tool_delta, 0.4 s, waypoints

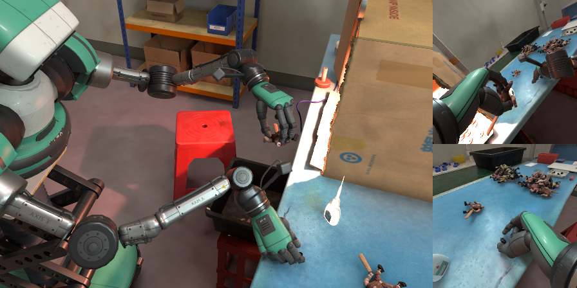R 199 721 506, 61 79 7, 10 1 -99, 12, tips 15 27 124, 15 66 125, 6 44 74, -10 40 66, -22 39 59. L 154 555 722, 15 90 -40, -61 40 68, 34, tips 15 -23 124, 23 -72 125, 6 -72 125, -10 -43 56, -22 -42 51. Camera 1493, 1 63 78, 100 -1 0

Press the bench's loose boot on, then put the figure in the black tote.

R495501508500500500501t500500500i499500500m500500499r500500500l500500500 L500500500500500500485t502472491i499513497m499514495r500501500l500500500
